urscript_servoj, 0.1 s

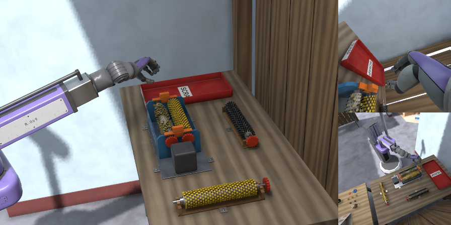R joints 8 102 69 46 -46 -79, 766 11 216, 66 -4 -75, 54 72 43, 26, tips 15 27 122, 21 68 123, 4 68 123, -12 69 120, -28 70 107. Torso joints 510. Base. Camera -60 -1506 1042, 44 75 -50, 83 -55 -8
servoj([0.1343, 1.7849, 0.069, 0.7947, -0.7947, -1.3863])
rq_move(184)
set_thumb([0.015, 0.027, 0.122])
set_index([0.021, 0.068, 0.123])
set_middle([0.004, 0.068, 0.123])
set_ring([-0.012, 0.069, 0.120])
set_little([-0.028, 0.070, 0.107])
set_torso([0.510])
set_base([0.000, 0.000, 0.0000])

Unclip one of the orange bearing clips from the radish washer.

servoj([0.1225, 1.7910, 0.080, 0.7184, -0.8496, -1.4865])
rq_move(183)
set_thumb([0.015, 0.026, 0.121])
set_middle([0.004, 0.067, 0.123])
